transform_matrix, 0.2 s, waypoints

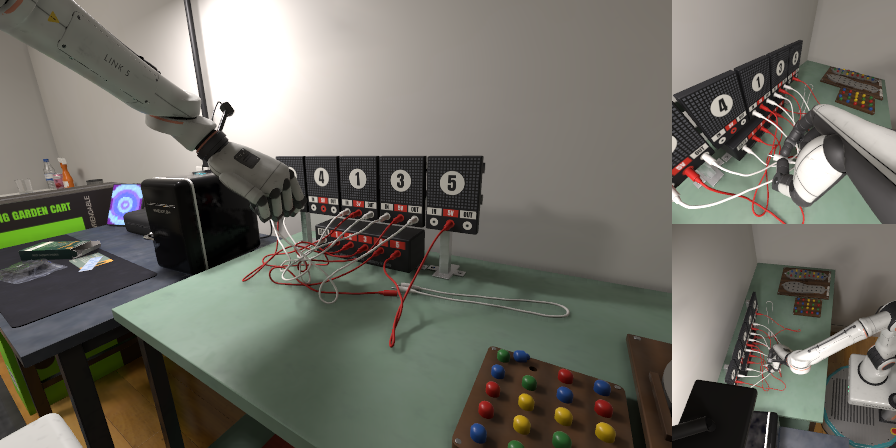R 621 132 921, 45 20 -87, 23 -97 -10, 0, tips 25 52 155, 27 78 157, 9 64 89, -14 61 80, -31 59 72. Base. Camera 131 -386 1097, 77 58 -28, 59 -81 -6
matrix: 0.862 0.233 0.450 0.621 0.156 -0.967 0.202 0.132 0.482 -0.104 -0.870 0.921; gripper: 0.000; thumb: 0.025 0.052 0.155; index: 0.027 0.078 0.157; middle: 0.009 0.064 0.089; ring: -0.014 0.061 0.080; little: -0.031 0.059 0.072
base: 0.000 0.000 0.000

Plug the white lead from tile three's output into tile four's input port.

matrix: 0.908 0.043 0.417 0.631 -0.040 -0.982 0.186 0.149 0.417 -0.186 -0.890 0.922; thumb: 0.026 0.061 0.151; index: 0.028 0.070 0.153; ring: -0.014 0.062 0.079; little: -0.030 0.059 0.073
